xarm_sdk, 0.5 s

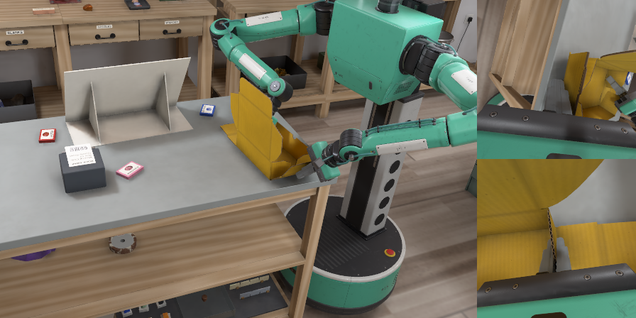R 536 -100 883, 61 -3 -79, -6 -100 -2, 2. L 554 205 926, 25 -60 -76, -9 -80 60, 0. Base. Camera 1503 1096 1823, -51 -65 -56, -81 58 7
right.set_servo_cartesian([536.2, -100.0, 882.7, -178.7, -38.0, -4.5])
right.set_gripper_position(18)
left.set_servo_cartesian([553.7, 204.6, 926.3, 142.0, -14.5, 4.9])
left.set_gripper_position(0)
base.move(0.0, 0.0, 0.0)

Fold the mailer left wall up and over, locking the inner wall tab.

right.set_servo_cartesian([536.2, -99.9, 877.7, -180.7, -39.3, -3.0])
right.set_gripper_position(0)
left.set_servo_cartesian([546.6, 136.0, 972.8, 157.6, -25.0, 3.7])
left.set_gripper_position(1)
